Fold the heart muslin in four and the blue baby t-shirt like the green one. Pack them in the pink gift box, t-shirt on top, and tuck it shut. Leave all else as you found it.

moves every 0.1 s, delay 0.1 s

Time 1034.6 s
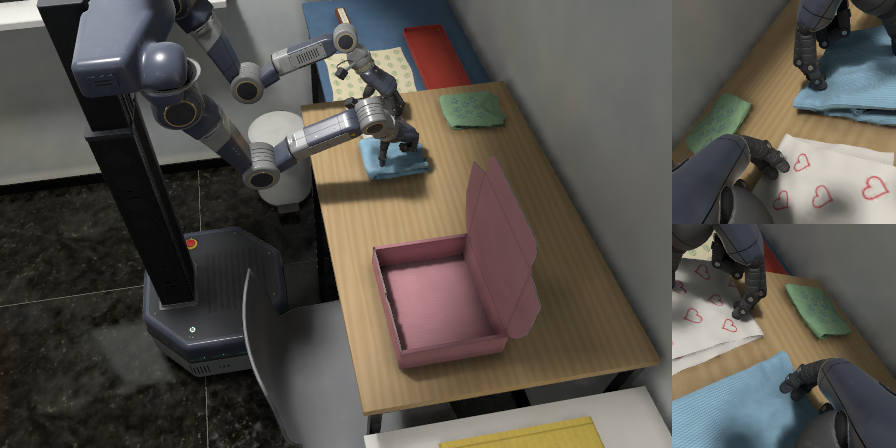C551 R536778539501600501574499567082t515498624i523595626m506595625r490540566l479539560e448757508 L527779584501600499407501537073t515498625i524410625m507409625r490460566l479461560e433757589

hold
Rt500502500i501500499
Lt501499500
R495502497 L495501498m499500500
R490502494t501503501 L490501497
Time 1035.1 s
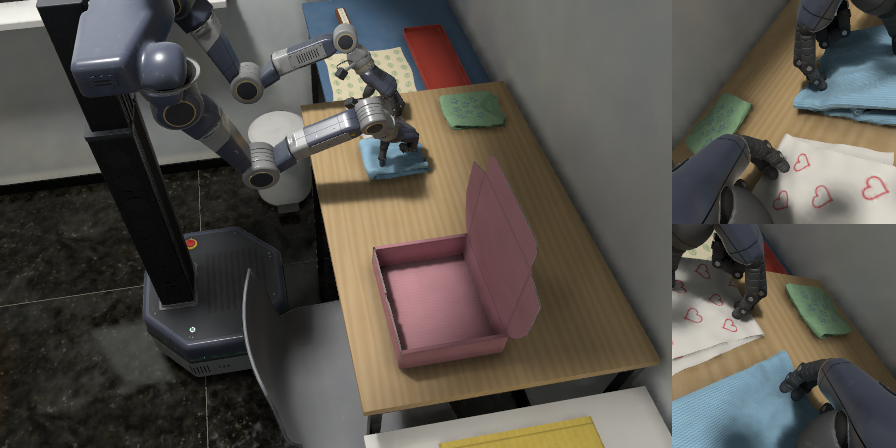C551 R535778539501600500574499567082t515498624i524595625m506595625r490540566l479539560e449757508 L527779584501600499407501537073t515498624i524410625m507409625r490460566l479461560e433757589

R486502491t501502501 L485501495500501500500
R483502488t501500501 L481501494500502500500
R482503487t501498500 L480501494
R482503487t501497500i499499501 L481501494500501500500
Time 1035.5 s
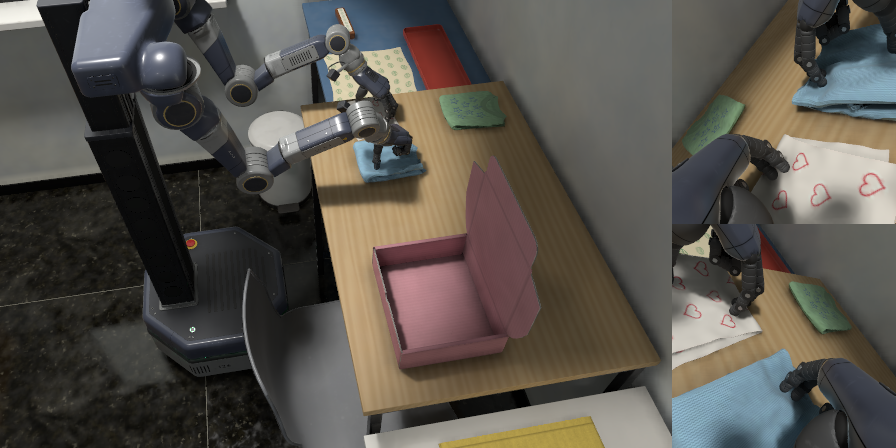C551 R530777535501600500574499567078t515502625i524595625m506595625r490540566l479539560e445760506 L521779582501600500408501539072t515497624i524410625m506409625r490460566l479461560e429759589

R482503487t501496500 L481501494500502500500
R482503487i499498501 L481502494m501500500
R482503487t501496499 L481502494
R482503487i500499500m500499500 L481501493500501500500
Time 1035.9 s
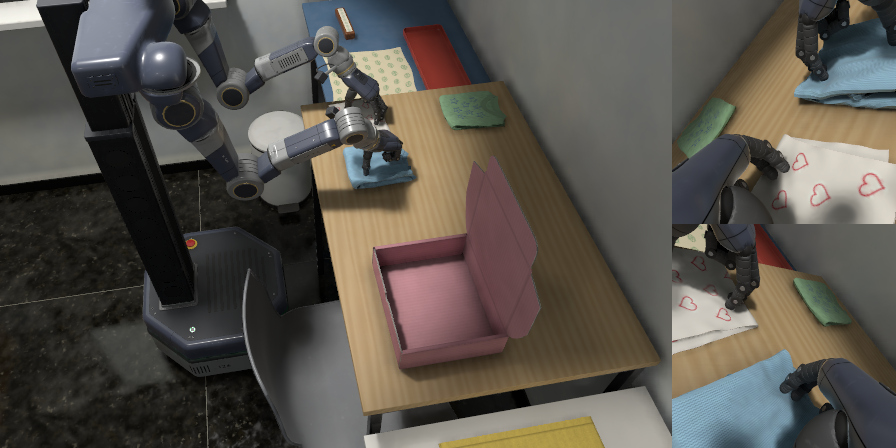C551 R523777530501600500574499567080t515500625i523595626m506595625r490540566l479539560e439762503 L514779580502600500408502540072t514496624i524410625m506409625r490460566l479461560e422762589

R482502487t500506500i500497500m500495500r500500498l500500499 L481501494500502500500t502501500
R482502487t500514501i500492501m500491500r500500497l500500497 L481502494
R482502487t500512501l501500497 L481502494500501501500
R482503487t501505500i500495500m500495500r500500497 L480501494500502501500
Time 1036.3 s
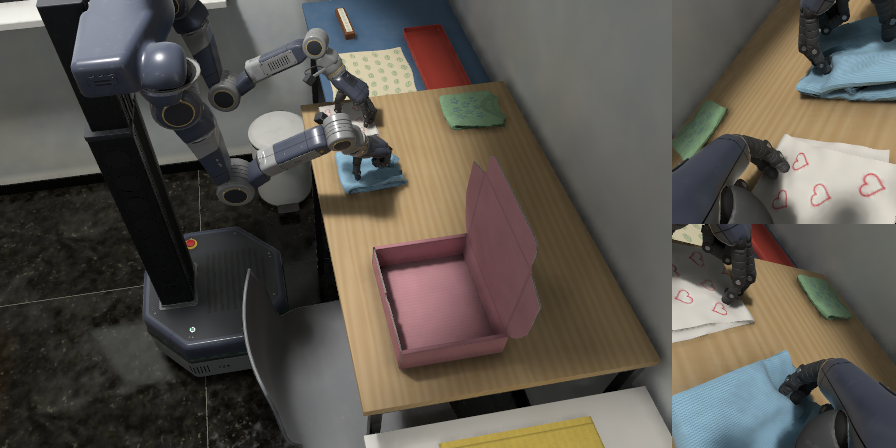C551 R517777525501600500574499567064t514510625i523590626m506589625r490540564l479539558e433764501 L506779577502600500409502542072t514497624i524410625m507409625r490460566l479461560e416764590

R482503487i500496499m500497500r500500497l501500497 L480501494t502501500
R482503487m500497500 L481501494499501500500
R482503487i500496500m500496500r500501498l500501498 L481501494499501500500
R482503488t500498500i500496500m500496500 L481501494500502500500
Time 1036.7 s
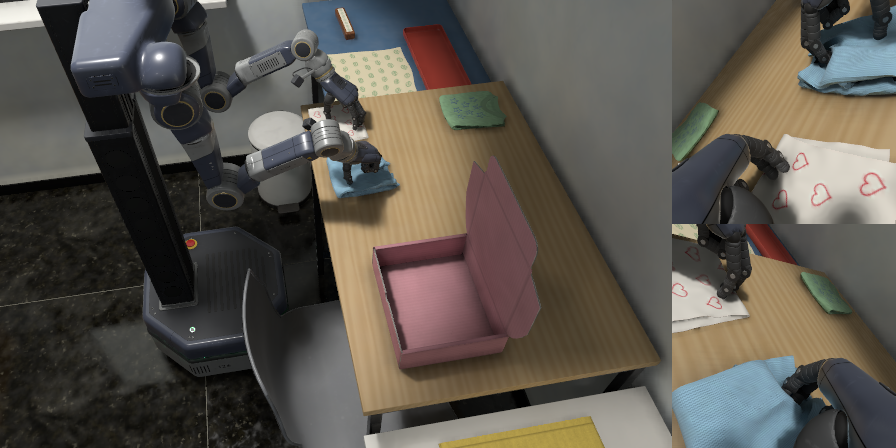C551 R510777519501600500574499567055t515515625i523585625m506584625r491540561l480539555e428766499 L499779575501600499410502543073t515497624i524410625m507409625r490460566l479461560e410766591

R482503488r499501500l500501501 L481501494t501501500
R482503487i500497500m500497500r499500501l500500502 L481501494500501500500
R482503487t500498500i500497500r500500502 L481501494500501500500
R482503488m500498500r500500502l500499502 L482501494500502500500
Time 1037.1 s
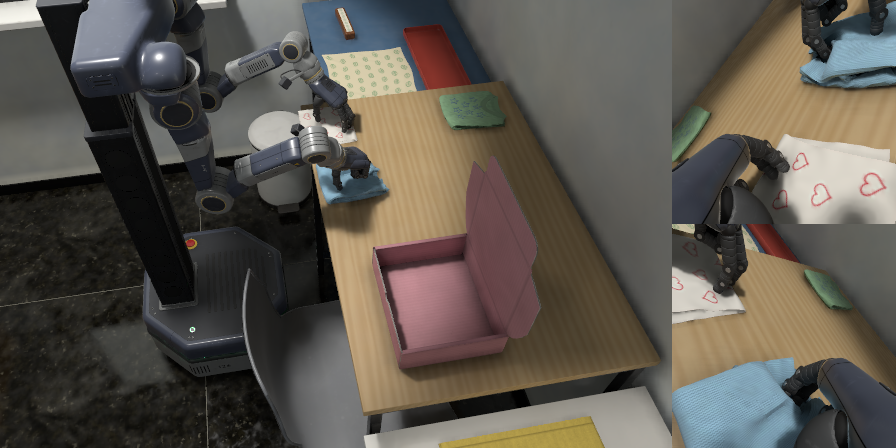C551 R503777514501600501574499567051t515516625i523582626m506581625r490541561l479540556e422767497 L491779572502600500411502545073t515497624i524410625m507409625r490460566l479461560e404767592

R486503490i500497500m500498500r500500502 L486501495
R491502493t500498500 L490501497
R495503496m500498500r500500501l500500501 Lt501501500
Ri500498500
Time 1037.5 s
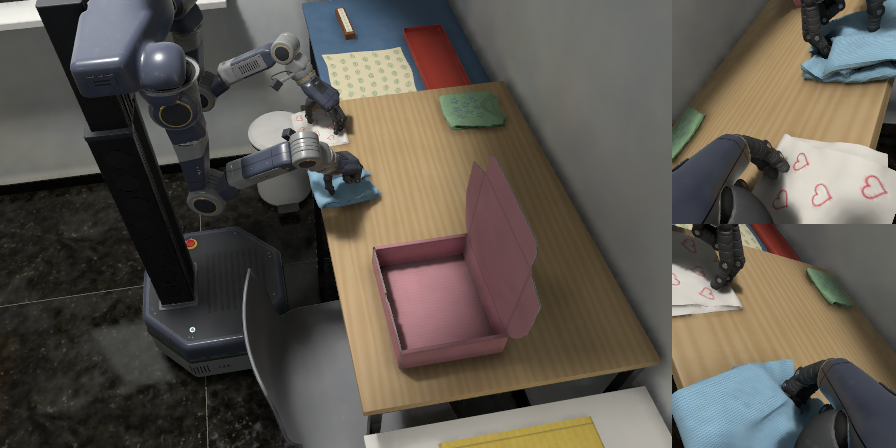C551 R499777511501600501574499567048t515516624i523580626m506579625r490541564l479539557e417768495 L486779570502600500412502547073t515497624i524410625m507409625r490460566l479461560e399768594

Rt501498500m500498500r500500501
Ri500498500
Rt501499500
Ri500498500 Lm500501500
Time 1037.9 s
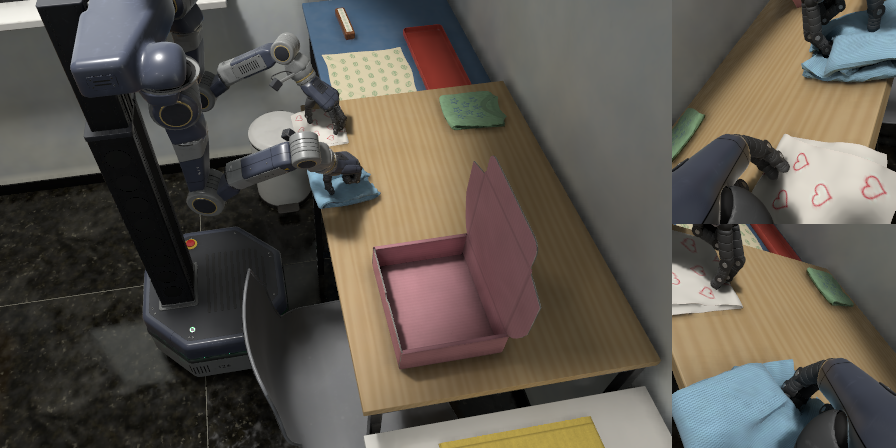C551 R499777511501600501574499567046t515517624i523579626m506577625r490540564l478539558e417768495 L486779570501600500412501547073t515497624i524410625m507409625r490460566l479461560e399768594

Lt501502500
hold
Rm500499500
Ri500498500 Lt501501500
Lm499500501
hold
hold
Lt501500500
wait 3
Rt500497501i500501500m500502500l501500501 Lm501500500
R498502499t500489502i501509501m501510501r500500501
Rt500481501i500517500m500519500l500500501 Lm500500499
Rt500480500i500517500m500519500r500500501l500500501
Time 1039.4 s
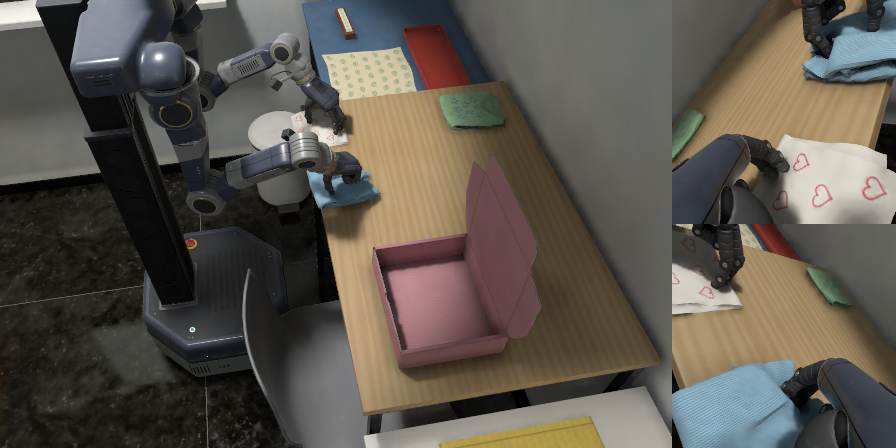C551 R498777511501600501574499567049t515516625i523581626m506580626r490540565l479539559e417768495 L486779570502600499412502547073t515498624i524410625m506409626r490460566l479461560e398768594

R499502499t501482498i500514498m500512499 Lt500499500
Rt501486497i500509498
R498502499t501489498i500506498
hold
